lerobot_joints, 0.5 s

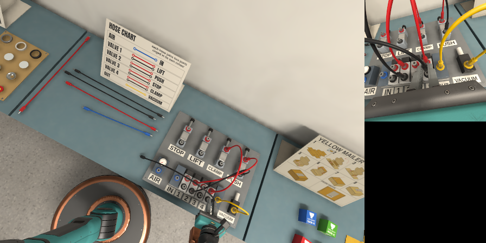R joints 51 -15 121 53 65 89, 493 -280 117, 72 26 -64, 34 -94 0, 14. Base. Camera 369 -26 961, 33 9 -94, 68 -72 17
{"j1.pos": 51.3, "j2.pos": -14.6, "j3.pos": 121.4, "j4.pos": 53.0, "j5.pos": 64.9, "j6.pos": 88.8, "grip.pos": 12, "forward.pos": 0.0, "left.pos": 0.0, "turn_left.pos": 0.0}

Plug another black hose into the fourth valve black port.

{"j1.pos": 51.2, "j2.pos": -14.6, "j3.pos": 121.4, "j4.pos": 53.1, "j5.pos": 64.9, "j6.pos": 88.9, "grip.pos": 0, "forward.pos": 0.0, "left.pos": 0.0, "turn_left.pos": 0.0}
